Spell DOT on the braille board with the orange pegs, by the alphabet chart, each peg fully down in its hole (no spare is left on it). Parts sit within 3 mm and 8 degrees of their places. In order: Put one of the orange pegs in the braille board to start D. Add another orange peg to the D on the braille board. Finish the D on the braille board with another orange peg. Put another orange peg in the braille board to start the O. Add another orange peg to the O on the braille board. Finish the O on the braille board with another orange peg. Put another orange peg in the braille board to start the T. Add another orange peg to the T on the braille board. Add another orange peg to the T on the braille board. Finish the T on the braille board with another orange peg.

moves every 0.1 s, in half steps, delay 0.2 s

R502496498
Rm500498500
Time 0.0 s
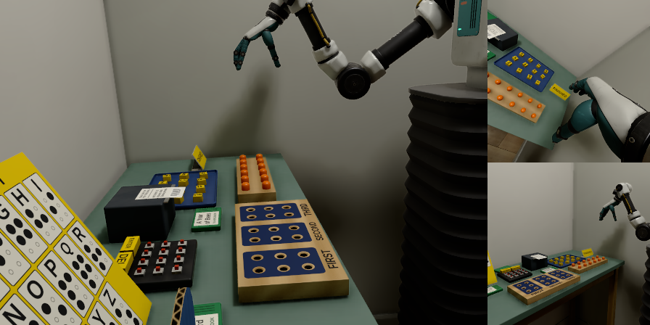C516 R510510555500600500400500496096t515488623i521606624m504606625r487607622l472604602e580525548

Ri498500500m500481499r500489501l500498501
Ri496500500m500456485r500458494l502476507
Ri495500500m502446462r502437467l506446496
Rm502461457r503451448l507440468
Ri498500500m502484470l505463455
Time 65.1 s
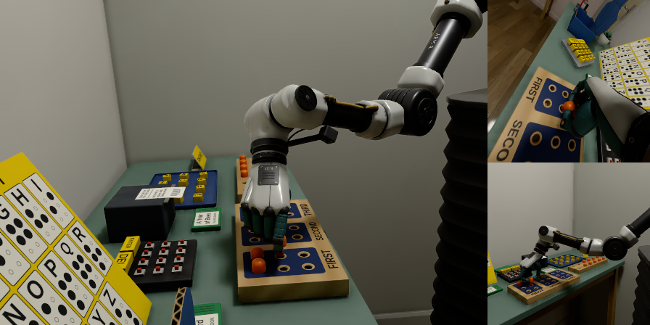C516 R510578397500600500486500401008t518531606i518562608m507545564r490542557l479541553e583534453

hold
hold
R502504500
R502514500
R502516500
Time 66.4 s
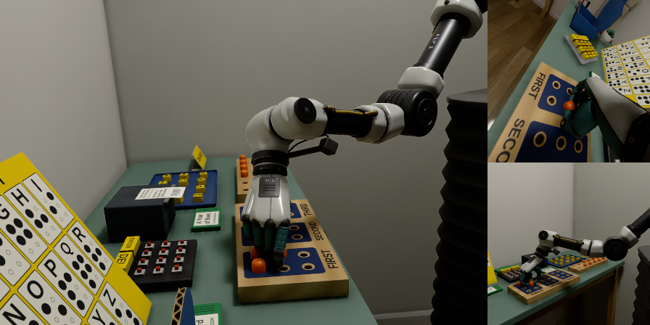C516 R510583397500600500486500401008t518531606i518562608m507545564r490542558l479541553e583534454

Rt500501500i500499499
R502492500t500499500i500501500
Rt500497500i500503500
R502488500t500495500i500505500
R504482500t499495500i499505499m500499504r500498503l500499502
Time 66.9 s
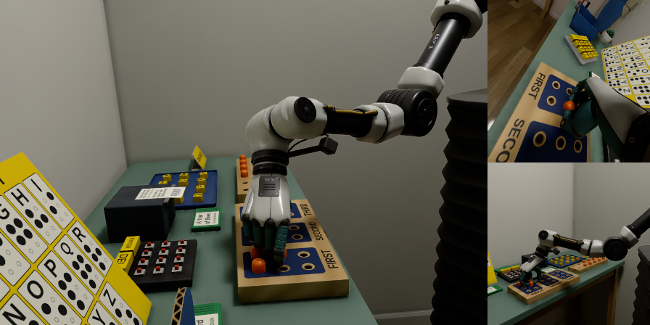C516 R510583397500600500486500401009t518530607i518563608m507545564r490542558l479541553e583534454

R502466498t500498500m500500506r500497504
R502456502i499501500m500500506r500499506l500499505
R498456520m500500506
R494466545r500501503l501499504
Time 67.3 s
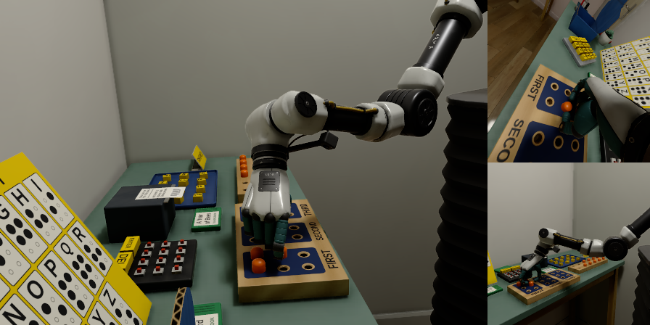C516 R510580397500600500486500401016t517525607i518569607m507544568r490540560l478540554e583534453

R490478575500502500500r500500502l500500502
R490484595500504500500l500500501
R491492609500506500500
R493494611500508500500
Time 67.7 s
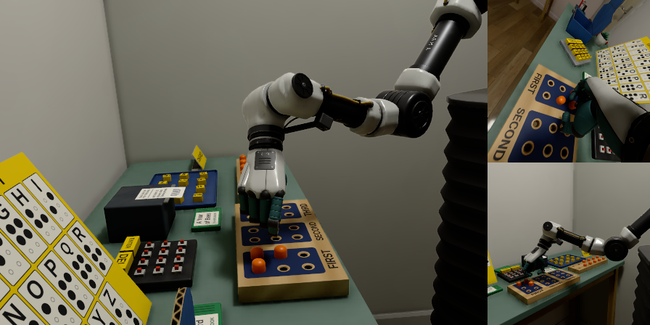C516 R508573405499600500485500401016t518525607i517569608m507544574r490540565l479539559e582536459

R495496613500508498500
R495496611500508498500
R491496611500510500500
R489496609500510500500
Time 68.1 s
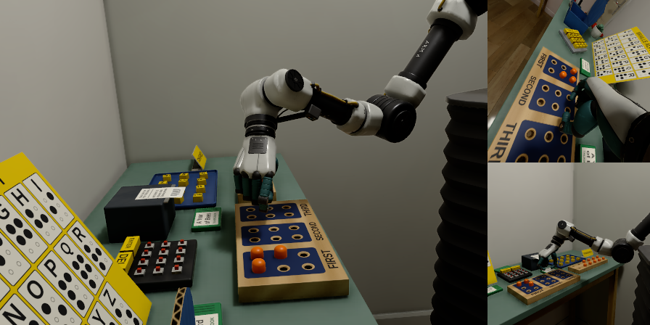C516 R506572427499600500480500402016t518525607i517569608m507544574r490540566l478539559e581541478

R485496612500510500500
R483498612500510500500
R483498610500510500500
R485496608500508500500
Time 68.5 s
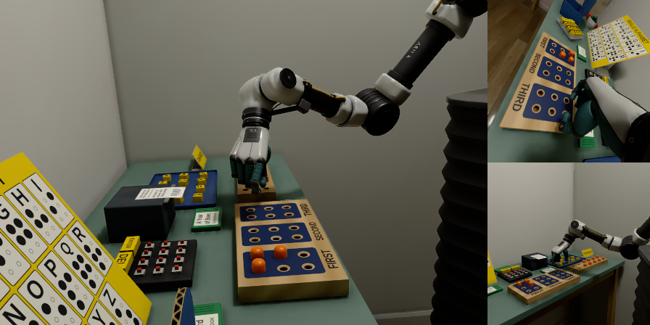C516 R504572450500600500474500404016t518525607i517569608m507544574r490540566l478539559e580540501

R485496610500508500500
R489498609500510500500
R497498613500510500500
R507498612500510500500
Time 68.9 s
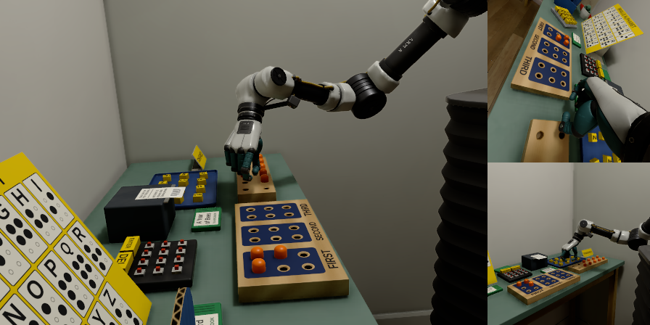C516 R500572472500600500468500405016t518525607i517569608m507544574r490540566l478539559e580532522

R521500609500508500500
R533504604500508500500
R541510587500506500500
R542516567500506500500
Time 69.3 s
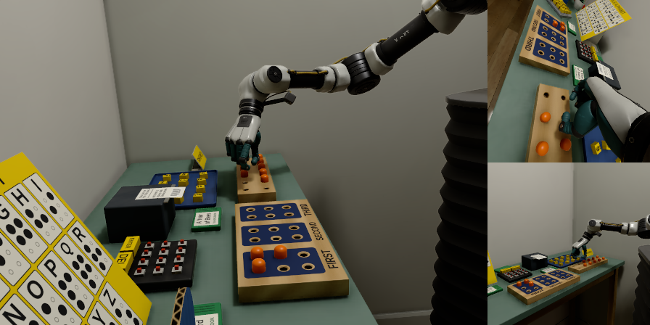C516 R501573495500600500461500408016t518525607i517569608m507544574r490540566l478539559e584517542

R529518540
R518518521502502500500
hold
hold
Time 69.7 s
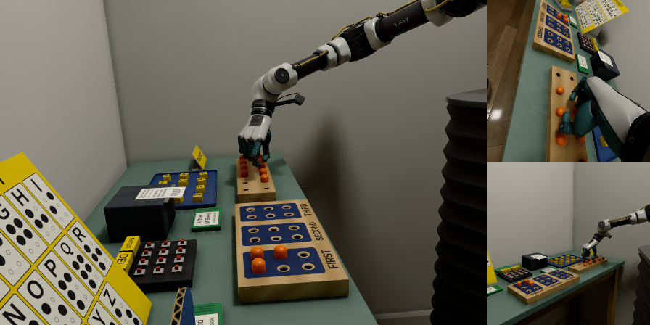C516 R508576510500600500458500409016t518525607i517569608m507544574r490540566l478539559e586496555

hold
R502498498
hold
hold
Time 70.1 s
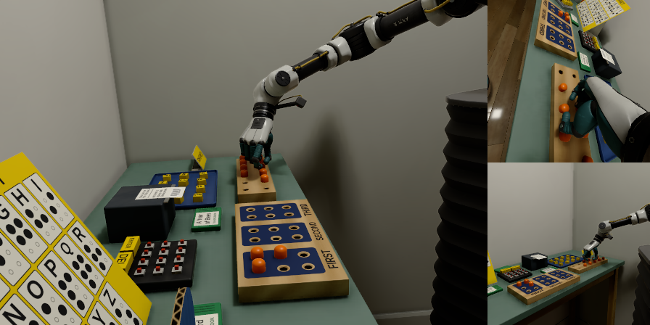C516 R509578511500600500458500409016t518525607i517569608m507544574r490540566l478539559e587496555

R502506500
R500516498
R500522498
R502520498
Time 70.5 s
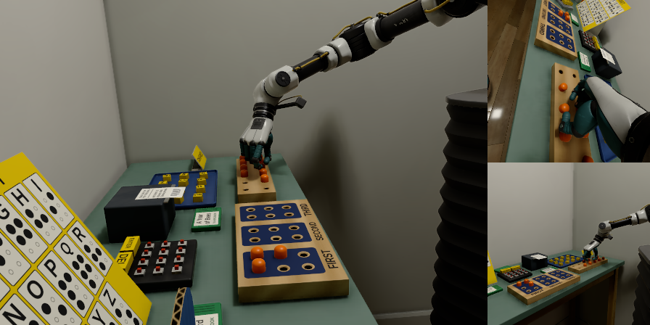C516 R509578511500600500458500409016t518525607i517569608m507544574r490540566l478539559e587498555

R502516498
R502510498
hold
hold
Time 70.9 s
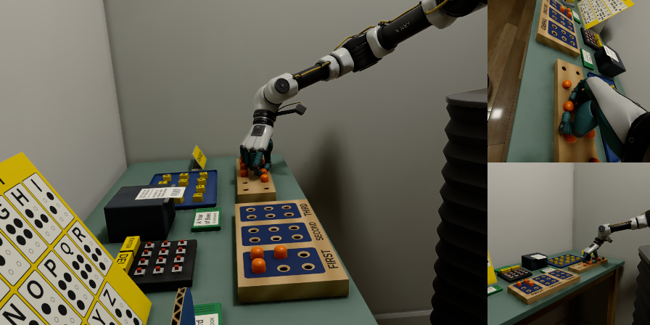C516 R508583511500600500458500409016t518525607i517569608m507544574r490540566l478539559e589505553

hold
Rt500505500i501495500
hold
Ri501495500
Ri500496500
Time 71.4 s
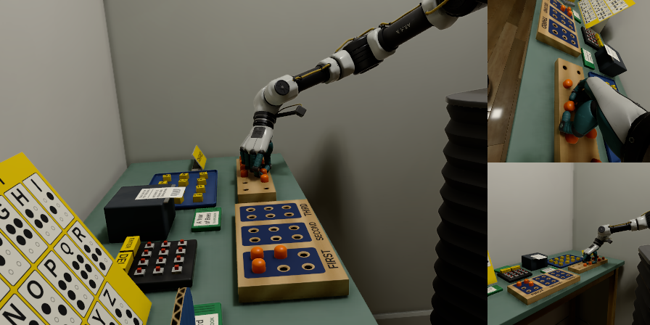C516 R508584511500600500458500409012t518528607i518566608m507544574r490540566l478539559e589507552

Rt500498500i500499500
Rt500499499i500498499m500500499r500500499l501500499
Rt500501498i500498498m500500497r500500497l501500497
Rt500504498i500496498
R502494498t500503499m500500497r500500497l501500497
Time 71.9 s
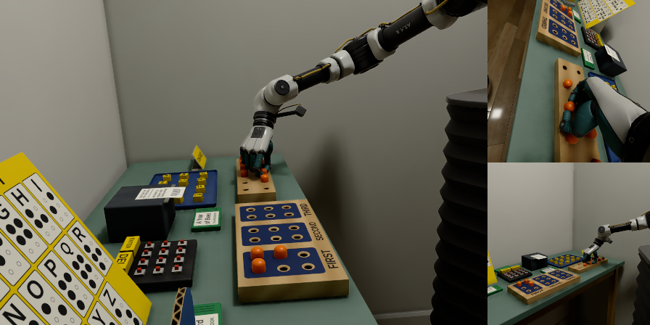C516 R508584511500600500458500409010t517528607i518563608m507544573r490540565l479539559e589506552

R502488498m500500497r500500497
R502472500i501496499m500500497l500501498
R500456500t500502499m500500497r500501498l500501498
R493446491m500500497r500501498
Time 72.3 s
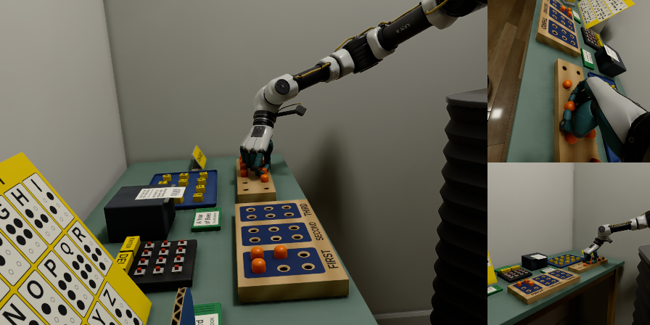C516 R509583511500600500458500409008t518530606i518562607m507544569r490540561l479539555e589506552

R480446476r500501498l500501498
R466456457500498500500
R456470435
R455482416500496500500i500495498m500501499r500501499
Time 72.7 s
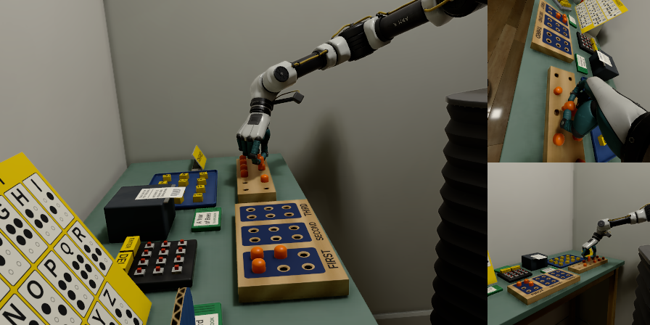C516 R506573508500600501458500409008t518531606i518562608m507544566r490541559l479541553e586497554

R463488395500494500500
R476492382500494500500
R492494378500494500500
R502496379500492500500
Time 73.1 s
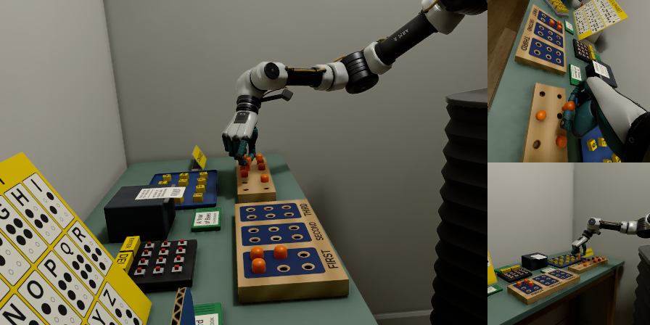C516 R498570491500600500461500408008t518531606i518562608m507545565r490542558l478541552e582518539

R510496381500492502500
R512496379500494502500
R512496379500494502500
R510496379500492500500
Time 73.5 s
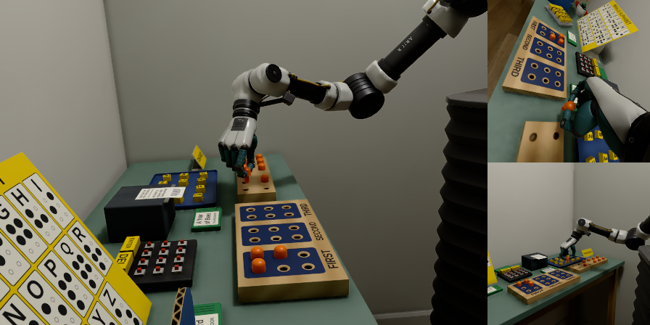C516 R498570466500600500466500406008t518531606i518562608m507545565r490542558l478541552e578532517

R508498379500492500500
R504498381500492500500
R502498379500494502500
R502498383500494502500
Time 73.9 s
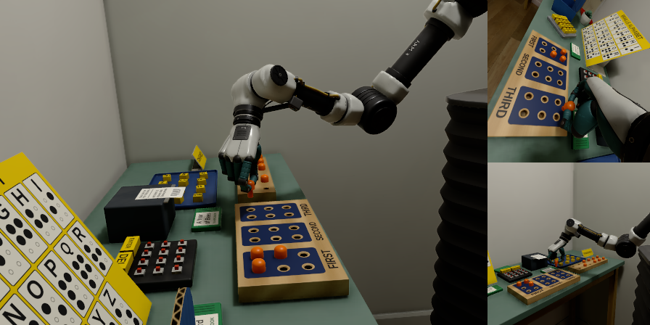C516 R499570442500600500470500405008t518531606i518562608m507545565r490542558l478541552e577538493

R507500393500494500500
R509504413
R507508441500498502500
R505508467500498502500
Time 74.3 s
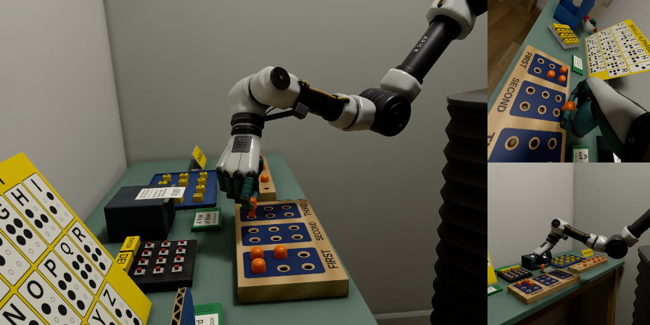C516 R499571419501600500475500403008t518531606i518562608m507545565r490542558l478541552e576536471

R503502488
R504498496
hold
hold
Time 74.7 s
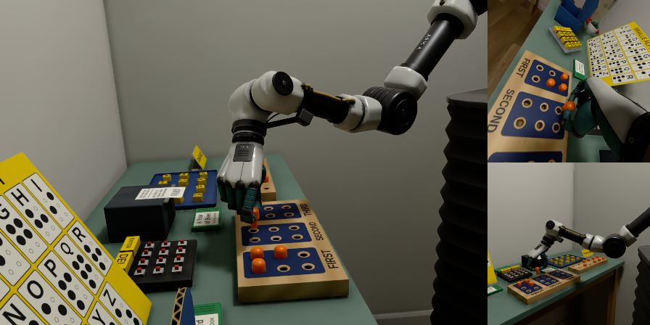C516 R500572413500600500476500403008t518531606i518562608m507545565r490542558l478541552e577534464

R502506500
R502518498
R504524500
R502522500
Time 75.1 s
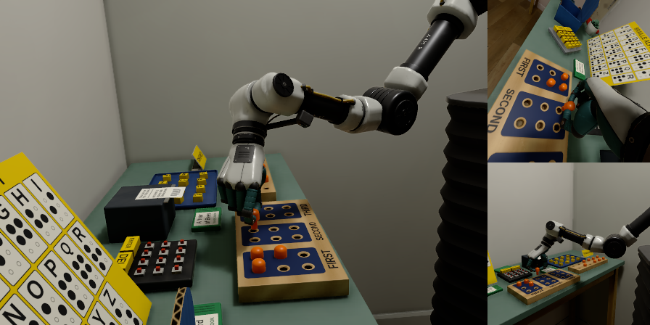C516 R500574413500600500475500403008t518531606i518562608m507545565r490542558l478541552e577534464

R502520500
R502516500
R504508498
hold
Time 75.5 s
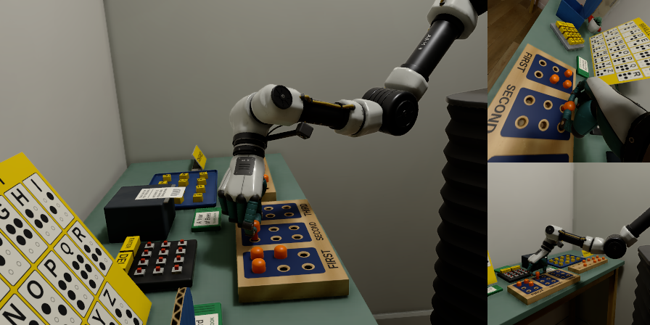C516 R500579413500600500475500403008t518531606i518562608m507545565r490542558l478541552e577535464

hold
R502496500
hold
R502500500
R502508500
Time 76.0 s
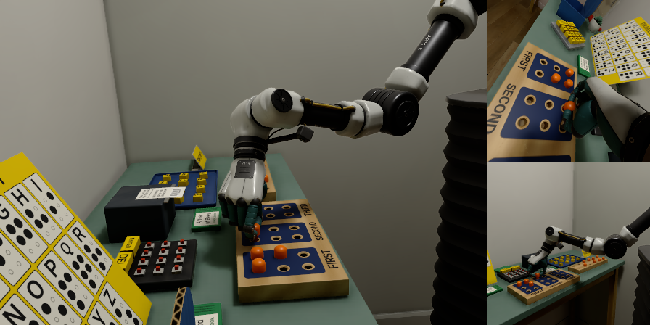C516 R500580413500600500475500403008t518531606i518562608m507545565r490542558l478541552e578535464

R504514502
R504514502
R504508500
R502502500
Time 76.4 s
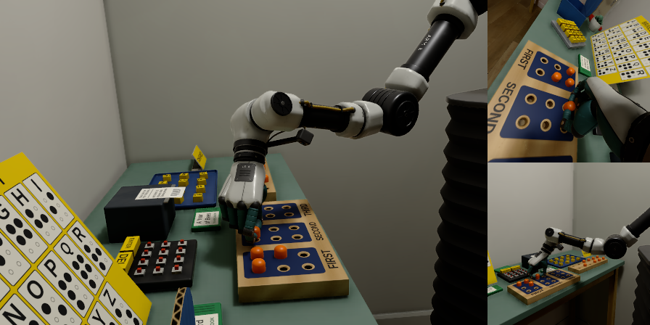C516 R500582413500600500475500403008t518531606i518562608m507545565r490542558l478541552e578535464

hold
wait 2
Rt500501500i501496498
R502496500i500499500
R502494500t500499500i500501500
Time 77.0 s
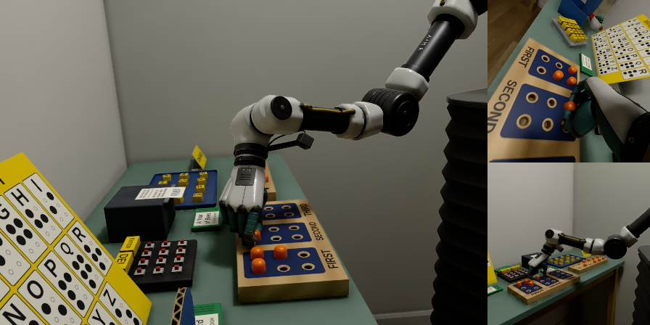C516 R500583413500600500475500403008t518531606i518562608m507545565r490542558l478541552e578535464

R504492500t500497500i500503500
R504488500t499495500i499505500
R504480500
R502466500m500499503r500500502l500500502
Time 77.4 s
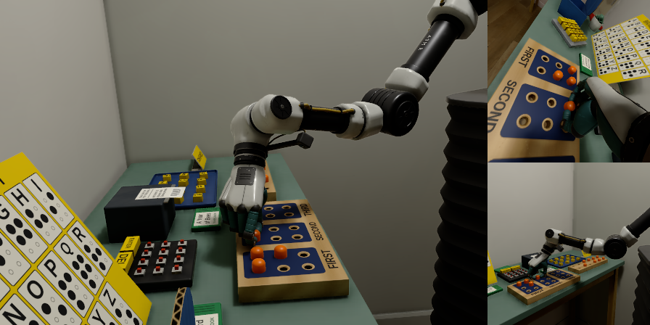C516 R500583413500600500475500403010t518529607i518564608m507545565r490542558l478541552e578535464

R502456504m500499505r500500504
R502456522m500499507r500499503l500498505
R506464546m500500506
R508476576500498500500r500500502l500499504
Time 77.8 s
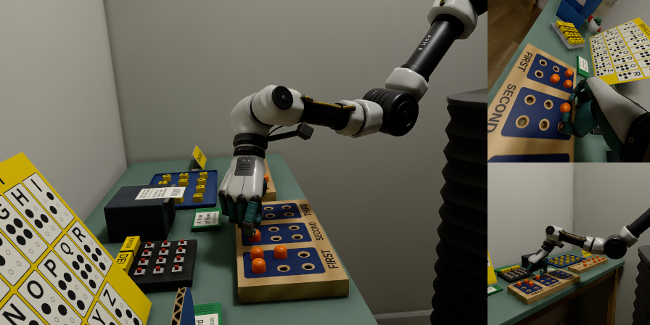C516 R500577413500600500475500403016t517525607i517568608m507544568r490542560l478541554e578535464

R510486597r500500502
R510492614500498498500l501500502
R512494613500496498500m500500501r500500502
R512496615
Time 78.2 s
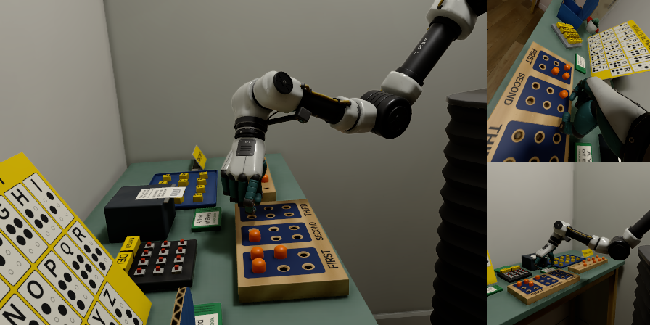C516 R501573427499600500476500403016t517525607i517568608m507544573r490541563l478539559e578539476

R512498613500496500500r500500502
R510498614
R507496612500498500500r500499501
R508496614500498500500
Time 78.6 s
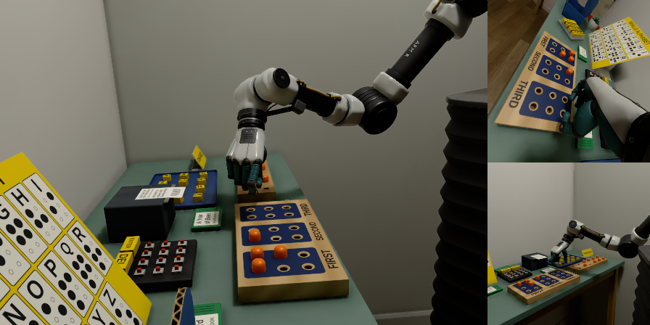C516 R503572451500600500478500402016t517525607i517568608m507544574r490541565l479539560e579539500

R510498614500496500500
R514500615
R517502611
R522508598500498500500
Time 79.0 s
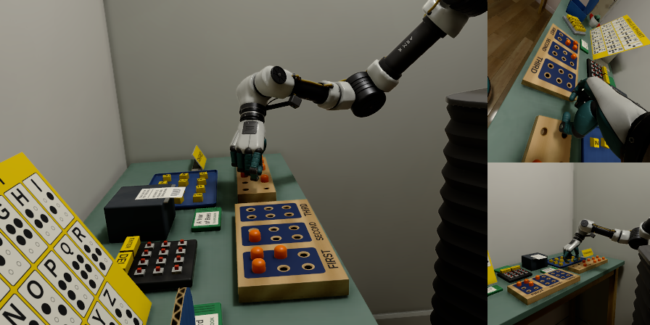C516 R504572474499600500480500402016t517525607i517568608m507544574r490540566l479539560e581531524

R523516578
R518520549
R510520525
R506512505500498498500
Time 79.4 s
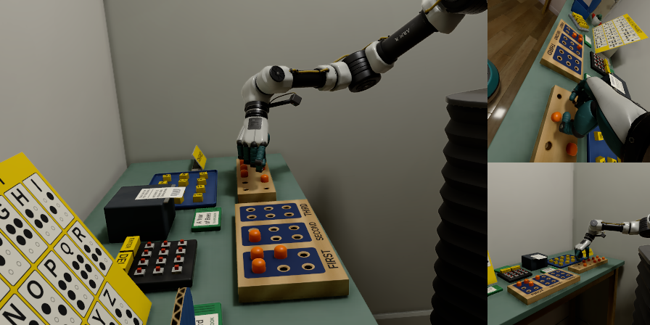C516 R507575494499600500482500402016t517525607i517568608m507544574r490540566l479539560e585517543

R502504500
hold
hold
hold
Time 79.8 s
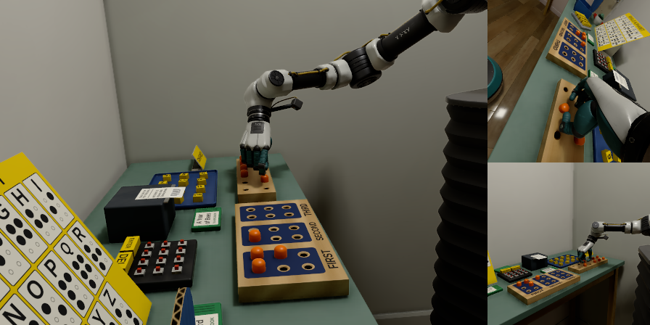C516 R509578497500600500483500402016t517525607i517568608m507544574r490540566l479539560e585516544

R502506498
R502516498
R502522498
R502520498
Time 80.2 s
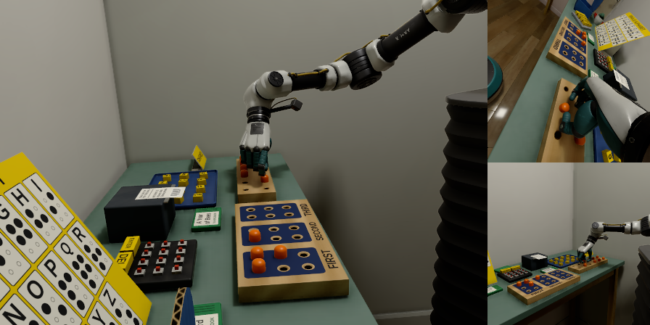C516 R509579497500600500483500402016t517525607i517568608m507544574r490540566l479539560e585516544

R502514498
R502508498
hold
hold
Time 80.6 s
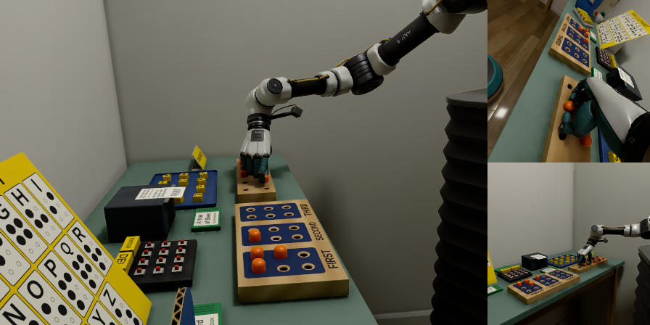C516 R509583497500600500483500402016t517525607i517568608m507544574r490540566l479539560e586520541

hold
Rt501505500i501494500
hold
Ri501495500
Rt500502500
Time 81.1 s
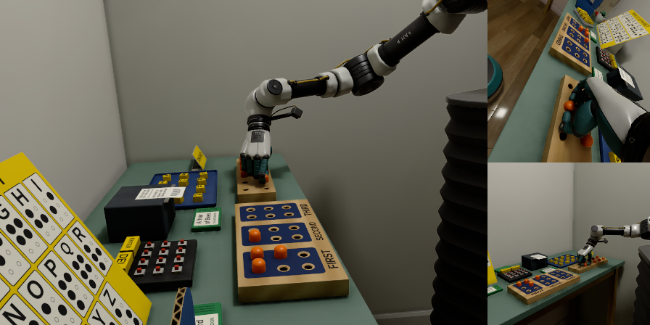C516 R509584497500600500483500402012t517527607i517565608m507544574r490540566l479539560e586520541

Rt499499499i500498499
Rt500501498i501495497m500500497r500500497l500500498
R502494498
R502488498t501504499m500500497r500500497l501500497
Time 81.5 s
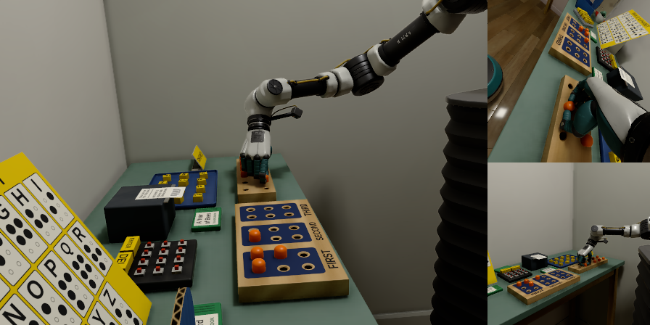C516 R509584497500600500483500402010t517529607i518562608m507544574r490540566l479539560e586520541

R502474500i500496499m500500497r500500497
R502458500m500500497l501500497
R499446490m500500497r499500497
R496446472i501495498m500500497l500500498
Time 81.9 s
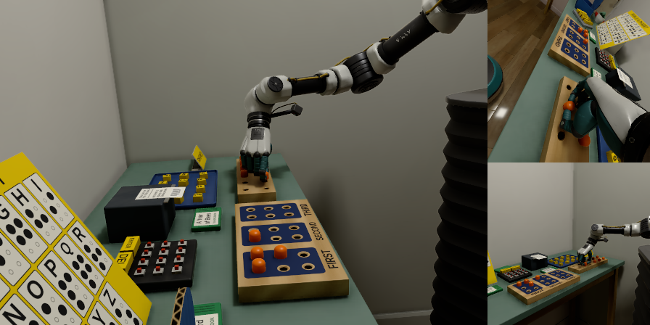C516 R509581497500600500483500402008t518530606i518562608m507544570r491540561l479539556e586519542

R493454444
R493468414m500500497r500501498l500501499
R497482394
R506490385500498500500
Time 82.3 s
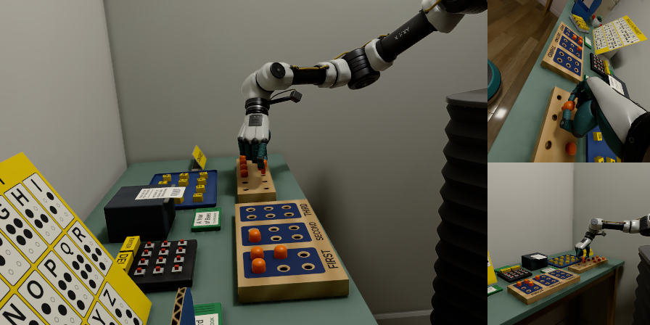C516 R508571490500600500483500402008t518530606i518562608m507544566r490540559l479539554e584516543

R514494384t499501499r500502499l500501499
R522496384
R524496386
R526496385500498502500
